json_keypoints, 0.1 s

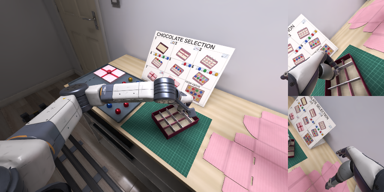R 476 -318 272, 0 0 -100, 100 0 0, 96, tips 15 -12 123, 21 106 124, 4 106 125, -13 107 122, -28 104 102. L 511 -58 43, 9 -8 -99, -77 63 -12, 0, tips 15 -40 124, 16 -53 126, 7 -44 68, -10 -41 61, -21 -40 55. Base. Head 15 44. Camera 129 22 482, 69 19 -70, 26 -96 0
{"right": {"points": [476.4, -318.5, 391.8, 418.4, -318.4, 271.8, 534.4, -318.5, 271.8], "thumb": [15.0, -12.0, 123.1], "index": [21.1, 105.6, 124.2], "middle": [4.0, 106.3, 125.3], "ring": [-12.5, 106.7, 121.6], "little": [-28.1, 104.4, 102.2]}, "left": {"points": [500.6, -48.1, 162.0, 503.6, -51.4, 41.7, 518.9, -64.0, 44.1], "thumb": [15.0, -39.9, 124.5], "index": [16.3, -53.2, 125.8], "middle": [6.6, -44.1, 68.5], "ring": [-10.3, -40.9, 61.2], "little": [-21.4, -40.3, 55.3]}, "base": [0.0, 0.0, 0.000], "head": [0.268, 0.773]}

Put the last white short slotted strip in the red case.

{"right": {"points": [476.4, -318.6, 391.8, 418.4, -318.5, 271.8, 534.4, -318.6, 271.8]}, "left": {"points": [499.2, -47.4, 153.0, 502.4, -50.7, 32.7, 517.7, -63.3, 35.1], "thumb": [15.8, -44.0, 122.7], "index": [17.4, -48.2, 124.0], "middle": [6.6, -44.2, 68.5], "ring": [-10.5, -41.2, 61.1], "little": [-20.7, -39.8, 55.7]}, "base": [0.0, -0.1, 0.000]}
